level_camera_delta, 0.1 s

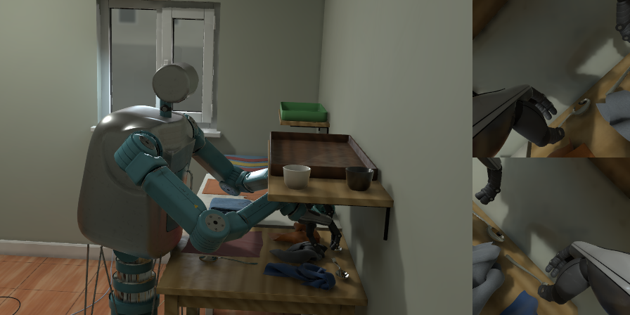R 299 628 1705, 27 96 1, 96 -27 3, 28, tips 15 25 124, 21 68 125, 4 68 125. L 317 628 1934, 27 96 -1, -96 27 5, 28, tips 15 -25 124, 21 -68 125, 4 -68 125. Base. Camera 710, 1 21 98, 100 -4 0

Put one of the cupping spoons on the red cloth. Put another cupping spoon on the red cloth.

R516506500500499505501t500500500i500501500m500500500 L515505499500500504501t500500500i500499500m500500500
